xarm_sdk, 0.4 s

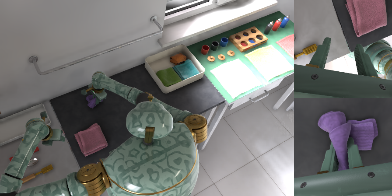R 626 21 23, 7 15 -99, 97 24 10, 16. L 391 302 207, 14 -27 -95, -54 -83 15, 45. Base. Camera -289 285 1451, 46 -32 -83, -49 -87 6
right.set_servo_cartesian([625.7, 20.6, 23.3, 174.1, -7.5, 104.7])
right.set_gripper_position(126)
left.set_servo_cartesian([390.6, 302.3, 206.8, 170.9, -14.9, -30.7])
left.set_gripper_position(347)
base.move(0.0, 0.0, 0.0)

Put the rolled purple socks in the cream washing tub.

right.set_servo_cartesian([625.7, 19.7, 30.2, 174.1, -7.5, 104.7])
right.set_gripper_position(105)
base.move(0.0, -0.1, 0.0)
